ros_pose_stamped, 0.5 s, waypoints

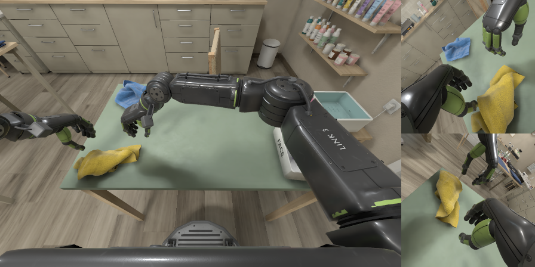R 434 219 87, 1 6 -100, 6 100 6, 29, tips 15 25 125, 21 69 126, 4 69 125, -12 70 122, -27 72 110. L 388 379 109, -1 -7 -100, -98 18 0, 34, tips 15 -22 125, 21 -71 125, 4 -71 125, -12 -72 122, -28 -74 109. Base. Head 0 52. Camera 97 4 520, 62 0 -79, 0 -100 0
right_pose: {position: {x: 0.4338, y: 0.2192, z: 0.0873}, orientation: {x: 0.031, y: 0.999, z: 0.029, w: 0.002}}
right_gripper: {position: 0.0294}
right_thumb: {thumb_x: 0.0151, thumb_y: 0.0246, thumb_z: 0.1246}
right_index: {index_x: 0.0209, index_y: 0.0690, index_z: 0.1255}
right_middle: {middle_x: 0.0039, middle_y: 0.0691, middle_z: 0.1252}
right_ring: {ring_x: -0.0124, ring_y: 0.0696, ring_z: 0.1216}
right_little: {little_x: -0.0275, little_y: 0.0717, little_z: 0.1096}
left_pose: {position: {x: 0.3883, y: 0.3792, z: 0.1088}, orientation: {x: 0.641, y: -0.767, z: 0.023, w: 0.027}}
left_gripper: {position: 0.0341}
left_thumb: {thumb_x: 0.0153, thumb_y: -0.0220, thumb_z: 0.1245}
left_index: {index_x: 0.0210, index_y: -0.0710, index_z: 0.1252}
left_middle: {middle_x: 0.0039, middle_y: -0.0712, middle_z: 0.1253}
left_ring: {ring_x: -0.0120, ring_y: -0.0721, ring_z: 0.1219}
left_little: {little_x: -0.0280, little_y: -0.0739, little_z: 0.1091}
base: {forward: 0.0000, left: 0.0000, turn_left: 0.000}
head: {pan: -0.001, tilt: 0.906}

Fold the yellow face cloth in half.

right_pose: {position: {x: 0.4335, y: 0.2294, z: 0.0840}, orientation: {x: 0.031, y: 0.999, z: 0.031, w: 0.004}}
right_gripper: {position: 0.0295}
right_thumb: {thumb_x: 0.0152, thumb_y: 0.0239, thumb_z: 0.1248}
right_index: {index_x: 0.0209, index_y: 0.0689, index_z: 0.1256}
right_middle: {middle_x: 0.0039, middle_y: 0.0692, middle_z: 0.1252}
right_little: {little_x: -0.0274, little_y: 0.0715, little_z: 0.1096}
left_pose: {position: {x: 0.3878, y: 0.3806, z: 0.1063}, orientation: {x: 0.642, y: -0.766, z: 0.023, w: 0.026}}
left_gripper: {position: 0.0351}
left_thumb: {thumb_x: 0.0155, thumb_y: -0.0219, thumb_z: 0.1245}
left_index: {index_x: 0.0210, index_y: -0.0709, index_z: 0.1252}
left_middle: {middle_x: 0.0037, middle_y: -0.0721, middle_z: 0.1252}
left_ring: {ring_x: -0.0121, ring_y: -0.0729, ring_z: 0.1220}
left_little: {little_x: -0.0279, little_y: -0.0737, little_z: 0.1091}
base: {forward: -0.0002, left: 0.0003, turn_left: 0.000}
